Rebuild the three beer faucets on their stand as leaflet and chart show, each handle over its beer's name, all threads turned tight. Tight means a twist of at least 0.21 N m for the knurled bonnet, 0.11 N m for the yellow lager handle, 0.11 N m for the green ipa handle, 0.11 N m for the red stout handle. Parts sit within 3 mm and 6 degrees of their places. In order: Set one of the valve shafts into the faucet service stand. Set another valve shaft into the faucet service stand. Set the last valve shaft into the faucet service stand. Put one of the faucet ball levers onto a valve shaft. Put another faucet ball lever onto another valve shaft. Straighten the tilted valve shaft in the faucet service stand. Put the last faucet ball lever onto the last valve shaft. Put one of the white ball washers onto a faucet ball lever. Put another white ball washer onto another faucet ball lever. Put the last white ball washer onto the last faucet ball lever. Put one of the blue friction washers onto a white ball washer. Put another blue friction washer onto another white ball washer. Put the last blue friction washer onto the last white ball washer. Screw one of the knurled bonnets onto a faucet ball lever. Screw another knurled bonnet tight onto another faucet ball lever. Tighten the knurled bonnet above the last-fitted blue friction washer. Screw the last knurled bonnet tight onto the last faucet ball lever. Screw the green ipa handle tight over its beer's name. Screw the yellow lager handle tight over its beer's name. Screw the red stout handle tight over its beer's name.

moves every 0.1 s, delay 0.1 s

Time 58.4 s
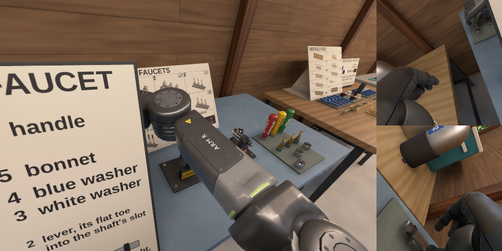C535 R378597325456586525419474448012t515528625i515567626m506543574r490540566l479539559e495550329 L404553228500600500570500429096t515512623i521394624m504394625r487393622l472396602e388547154 E455529

hold
R501504501
R501509501
R501513501
R501512500
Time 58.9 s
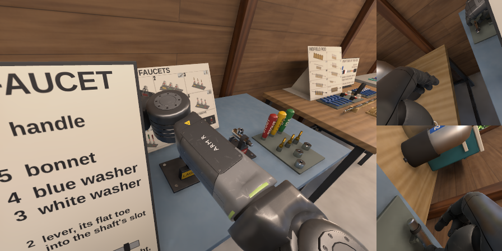C535 R378599326456586525419474448012t515528625i515567626m506543574r490540566l479539559e495552329 L404553228500600500570500429096t515512623i521394624m504394625r487393622l472396602e388547154 E455529

R502511500
R502510500
R502506500
hold
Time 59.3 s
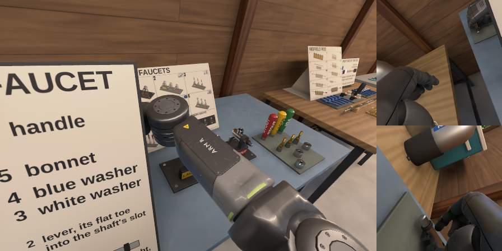C535 R378604326456586525419474448012t515528625i515567626m506543574r490540566l479539559e495555329 L404553228500600500570500429096t515512623i521394624m504394625r487393622l472396602e388547154 E455529

hold
Rt500503500i500497500
Rt500505500i500494500
Rt500505500
Rt500505500i500494500
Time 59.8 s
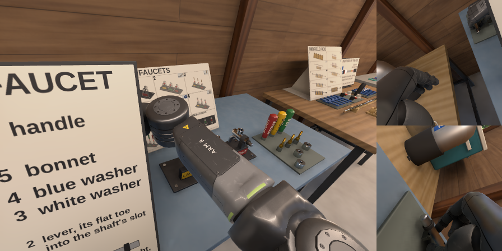C535 R378605326456586525419474448006t515532625i515563626m506543574r490540566l479539559e494555329 L404553228500600500570500429096t515512623i521394624m504394625r487393622l472396602e388547154 E455529

Rt500505500i501494500
Rt500505500
Rt500502499
Rt501507497i501491497m500500499r500500499l500500499
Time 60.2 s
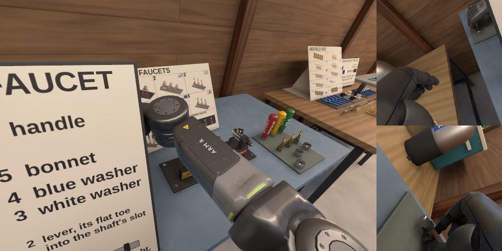C535 R378604326456586525419474448001t515535625i516559627m506543574r490540566l479539559e494555329 L404553228500600500570500429096t515512623i521394624m504394625r487393622l472396602e388548154 E455529

Rt501512496i502486495m500500497r500500497l501500497
Rt502515495i503484494
Rt501514495m500500497r500500497l501501497
Rm500500497r500500497
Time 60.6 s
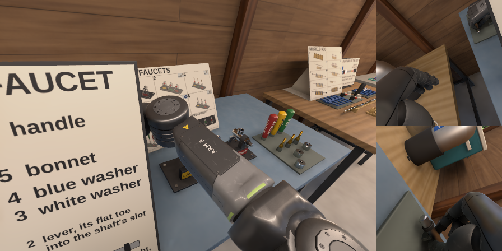C535 R378605326456586525419474448000t515536624i517558626m506543571r490540563l479539557e495555329 L404553228500600500570500429096t515512623i521394624m504394625r487393622l472396602e388547154 E455529

Rm500500497r500500497l500500498
Rm500500497r500500497l500500498
hold
Rm500500497r500501497l500501498
R502494500
